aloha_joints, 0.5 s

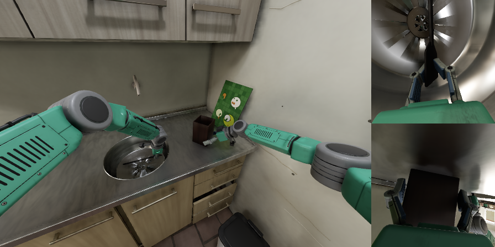R joints 77 19 84 47 -47 -35 -60, 751 -101 872, 39 69 -62, -87 50 0, 104. L joints 100 0 23 62 -63 -42 -15, 666 223 785, 23 25 -94, 88 37 31, 4. Torso joints 334. Base. Camera 135 4 1360, 85 5 -53, 6 -100 0
[1.737, 0.003, 0.395, 1.079, -1.100, -0.741, -0.258, 0.04, 1.342, 0.331, 1.469, 0.820, -0.823, -0.616, -1.046, 0.89, 0.334, 0.000, 0.000, 0.000]

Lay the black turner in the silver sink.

[1.656, 0.009, 0.402, 0.982, -1.095, -0.719, -0.304, 0.00, 1.339, 0.326, 1.470, 0.810, -0.822, -0.621, -1.053, 0.72, 0.334, 0.000, 0.000, 0.000]
